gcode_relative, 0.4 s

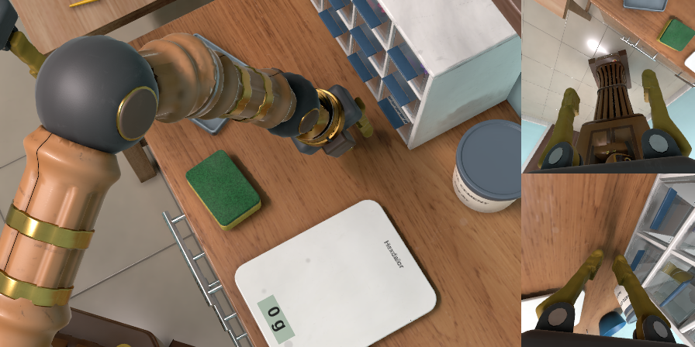R 542 -447 45, 32 -32 -89, 63 -63 46, 17. L 426 -64 254, 0 0 -100, 0 -100 0, 100. Camera 125 -504 999, 32 16 -93, 29 -95 -6

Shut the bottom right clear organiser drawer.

T1 G91 G1 X-40.5 Y41.5 Z46.3 A0.2 B0.3 C-0.4 S95.3
